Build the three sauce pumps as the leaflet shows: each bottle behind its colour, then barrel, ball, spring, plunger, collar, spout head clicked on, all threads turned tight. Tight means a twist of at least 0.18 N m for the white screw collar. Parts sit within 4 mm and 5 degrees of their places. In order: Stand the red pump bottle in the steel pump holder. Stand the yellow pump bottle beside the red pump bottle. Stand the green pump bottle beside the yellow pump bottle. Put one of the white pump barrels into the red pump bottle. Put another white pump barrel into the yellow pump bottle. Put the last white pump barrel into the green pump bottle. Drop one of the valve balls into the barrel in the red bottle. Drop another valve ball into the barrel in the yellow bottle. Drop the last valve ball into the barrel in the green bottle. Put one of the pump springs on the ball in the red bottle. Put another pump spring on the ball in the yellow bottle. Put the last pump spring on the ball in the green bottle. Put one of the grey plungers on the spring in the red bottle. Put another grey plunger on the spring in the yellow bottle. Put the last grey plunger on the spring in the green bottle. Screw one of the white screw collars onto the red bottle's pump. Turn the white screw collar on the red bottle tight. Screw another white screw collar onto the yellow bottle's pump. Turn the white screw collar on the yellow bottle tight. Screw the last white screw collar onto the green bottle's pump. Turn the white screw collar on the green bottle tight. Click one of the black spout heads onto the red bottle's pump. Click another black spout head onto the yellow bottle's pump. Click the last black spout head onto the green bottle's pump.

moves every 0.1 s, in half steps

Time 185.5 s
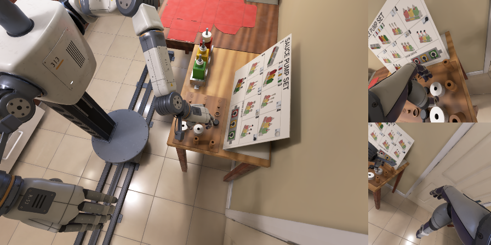C567 R443609253500600500597500477096t515488623i521606624m504606625r487607622l472604602e343586240 L510679322499600501402499482052t516487624i524420625m506420625r490460566l479461559e462589388

L498516499
hold
L499500502500500500500
hold
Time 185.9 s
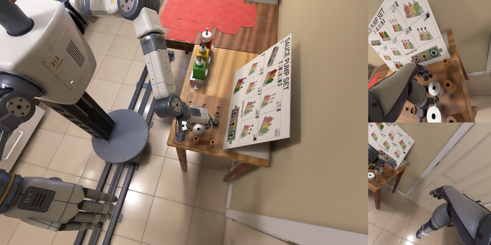C567 R443609253500600500597500477096t515488623i521606624m504606625r487607622l472604602e343586240 L510680322500600500402500480052t516487624i524420625m506420625r490460566l479461559e463592387

hold
hold
L502512501e507514504
L501524503e515530507
L501532503500498500500e518542512
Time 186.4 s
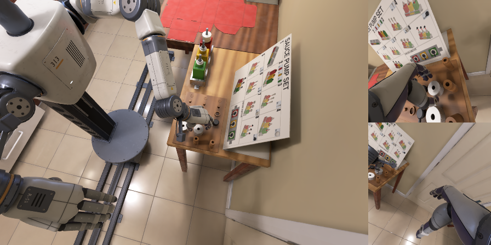C567 R443609253500600500597500477096t515488623i521606624m504606625r487607622l472604602e343586240 L510682322500600500402500480052t516487624i524420625m506420625r490460566l479461559e464595388

L502530501e517540511
L502520501e510526507
Le505512503
hold
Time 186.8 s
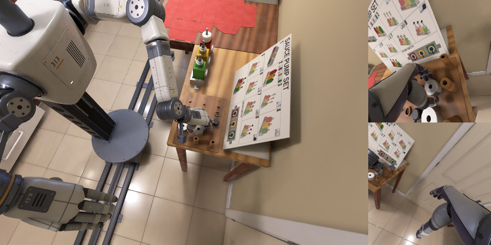C567 R443609253500600500597500477096t515488623i521606624m504606625r487607622l472604602e343586240 L510686322500600500402500479052t516487624i524420625m506420625r490460566l479461559e467600389

hold
hold
L500502500t499495500i500505500m500505500
Le503508502
Lt500495500i500505500
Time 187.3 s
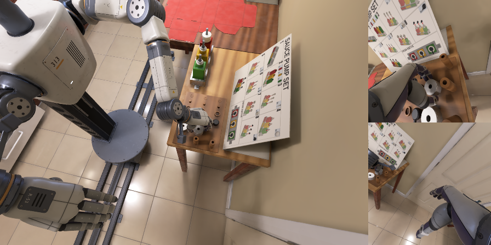C567 R443609253500600500597500477096t515488623i521606624m504606625r487607622l472604602e343586240 L510686322500600500402500479046t515484624i524423625m506423625r490460566l479461559e467601390

Lt500496500i500505500m500504500
Lt500496500i500505500m500504500
Li500505500m500504500
Lt500501500i500499500m500504500
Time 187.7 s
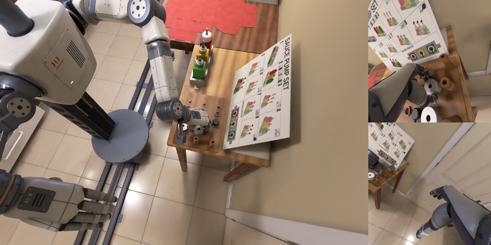C567 R443609253500600500597500477096t515488623i521606624m504606625r487607622l472604602e343586240 L510686322500600500402500479039t515481624i524428625m506427625r490460566l479461559e467601390

L500498500t501497500i499501500m500501500
L500484500500496500500t501489498i499504499m500503499r500500498l500500498e504504505
L501466503500488500500t501483497i499508499m500505498r500500497e507506512
L502446516500472500500t501488498i500506499m500504499l501500497e508504517
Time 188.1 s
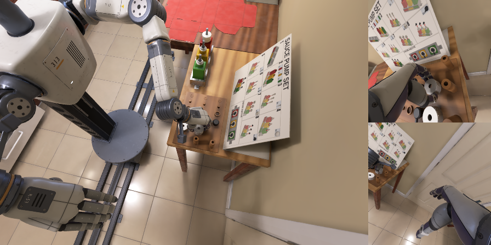C567 R443609253500600500597500477096t515488623i521606624m504606625r487607622l472604602e343586240 L510683322500600500403500476037t515480624i524428625m506428625r490460564l479461558e468602391

L503432535500460500500t501488498i499507499m500506498r500500497e511500524
L505432563500452500500t501487497i499508498m500507498r500500497l501499498e517502544
L506438587502450501500t501485497i499509498l500500498e518492557
L506444601502448501500t501483497m500508498r500500497l500500498e513474561
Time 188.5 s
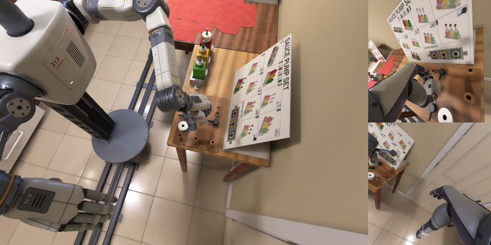C567 R443609253500600500597500477096t515488623i521606624m504606625r487607622l472604602e343587240 L511670334500600500415500447036t515480624i524428625m506428625r490460561l479460555e471601399

L508442603502448501500l500500498e505458555
L506442601500448500500r500499497l500499498e502458556
L506442601502448501500i499509498r500499497l500499498e501464558
L508444603502446501500e500470559
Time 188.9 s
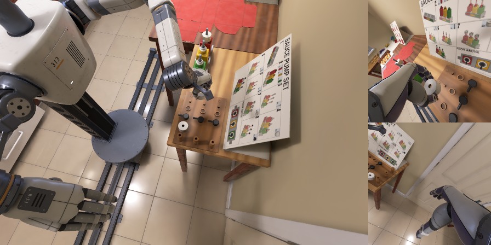C567 R443609253500600500597500477096t515488623i521606624m504606625r487607622l472604602e343586240 L512658354500600500439500420036t514479624i524429625m506428625r490459558l478459553e472593411

L509446601502448501500e496470557
L508448603502448501500t502483496r500499499l500499499e489456550
L506450604502446501500e477438547
L507458607500446500500e475438543
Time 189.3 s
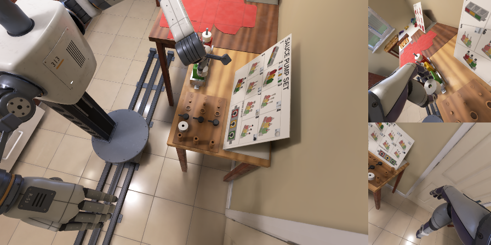C567 R443609253500600500597500477096t515488623i521606624m504606625r487607622l472604602e343586240 L514647375500600500472500404036t515479624i524429625m506428625r490458557l478459552e470585422

L507468611500446500500r500499499e479458551
L509480615502446501500e490484560
L509490615501448503500e495500563
L509496611499450502500e495506563
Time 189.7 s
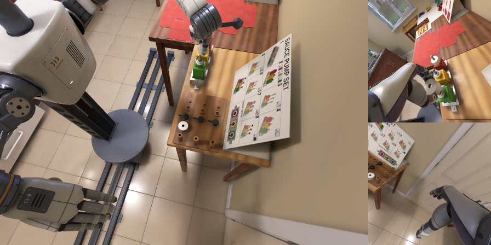C567 R443609253500600500597500477096t515488623i521606624m504606625r487607622l472604602e343586240 L516642398500600500510500400036t515479624i524429625m506428625r490458556l478458551e467579434

L507502600500454500500e495510556
L505508573503464499500
L503514540502476501500
L502512516502488501500
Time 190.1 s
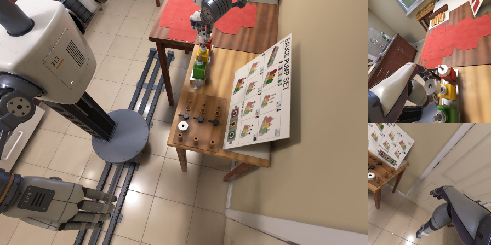C567 R443608253500600500597500477096t515488623i521606624m504606625r487607622l472604602e343586240 L517644413500600500535500406036t515479624i524429625m506428625r490458556l478458551e466582443

hold
hold
L498500499500500500500
hold
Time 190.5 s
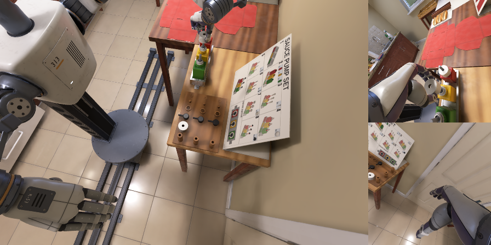C567 R443609253500600500597500477096t515488623i521606624m504606625r487607622l472604602e343586240 L517644414500600500537500407036t515479624i524429625m506428625r490458556l478458551e466582443

L500500500
hold
hold
Lt503483496i498509498r499499500
hold
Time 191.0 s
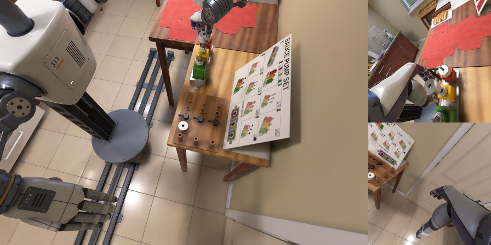C567 R443609253500600500597500477096t515488623i521606624m504606625r487607622l472604602e343586240 L517644414500600500537500407036t515479624i524428625m506428625r490457556l478458551e466582443

hold
L501516498501500498500
L499532497502500497500
L499544497
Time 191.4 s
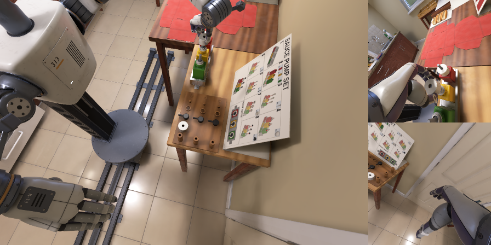C567 R443609253500600500597500477096t515488623i521606624m504606625r487607622l472604602e343586240 L517649413501600501537501407036t516479624i524428625m506428625r490457556l478458551e467583443

L500544500
L500544500
L500542500
L501534498
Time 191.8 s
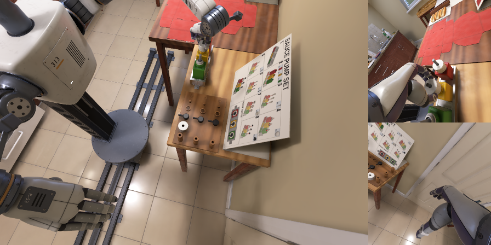C567 R443609253500600500597500477096t515488623i521606624m504606625r487607622l472604602e343586240 L517657413501600501537501407036t516479624i524428625m506428625r490457556l478458551e469588443

L500524500
L500514500
hold
hold
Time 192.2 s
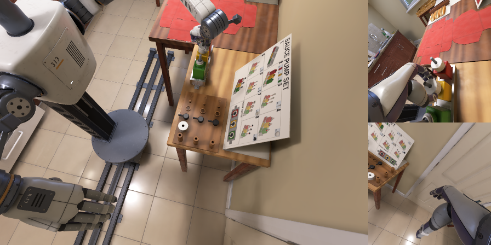C567 R443609253500600500597500477096t515488623i521606624m504606625r487607622l472604602e343586240 L517660413501600501537501407036t516479624i524428625m506429625r490457556l478458551e469589443

L502502501500548500500t501483496e487478516
L502502501500596500500
L500502500500624500500
L499502502500626500500e466500590
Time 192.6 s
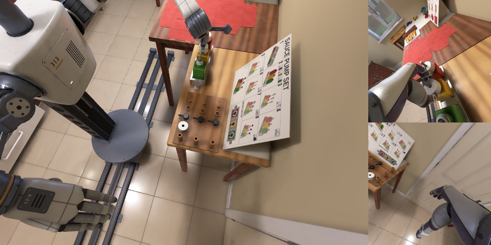C567 R443609253500600500597500477096t515488623i521606624m504606625r487607622l472604602e343586240 L517660413501600500473501404036t516479624i523428625m506429625r490457556l478458551e466585450

L500502500500624500500e463528609
L502502501498624499500
L500502500498624499500t500483496
L498502499498624499500e438554610
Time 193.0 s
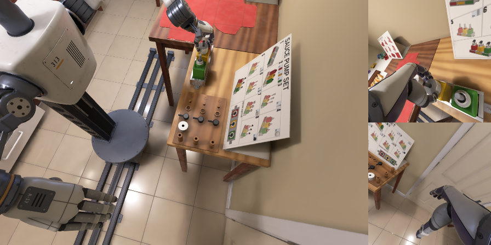C567 R443609253500600500597500477096t515488623i521606624m504606625r487607622l472604602e343587240 L517660413501600499409500458036t516479624i523428625m506429625r490457556l478458551e457590472

L500502500500616500500
L501502503500608500500
L499502502498598499500
L500502500498590499500e467524536
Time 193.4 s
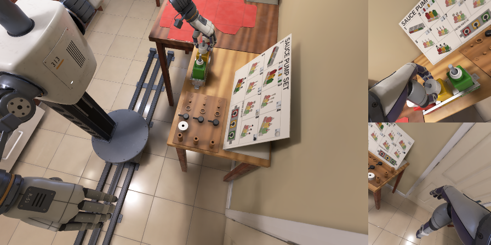C567 R443609253500600500597500477096t515488623i521606624m504606625r487607622l472604602e343587240 L517660413500600499405501531036t515479624i523428625m506428625r490457556l478458551e446600488

L500502500497582501500
L502502501497580501500
L502502501497580501500e504534505
L502502501499580502500
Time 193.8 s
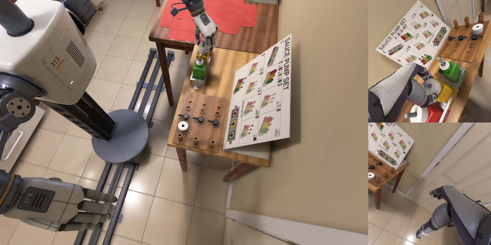C567 R443609253500600500597500477096t515488623i521606624m504606625r487607622l472604602e343586240 L517660413499600499437501577036t515479624i523428625m506429625r490457556l478458551e444605490

L501502503500584500500
L500502500500592500500t500483497
L500502500500598500500
L500504500500610500500
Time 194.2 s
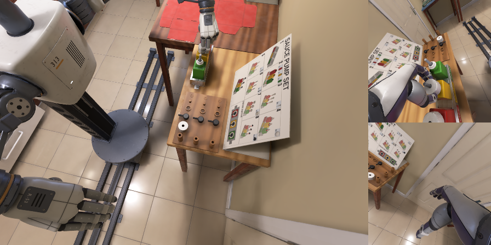C567 R443609253500600500597500477096t515488623i521606624m504606625r487607622l472604602e343586240 L517660413499600499496501600036t514479624i523428625m506428625r490457556l478458551e452609485

L500504500500618500500
L500504500502624501500e575502399
L500504500502626501500
L500502500503626499500
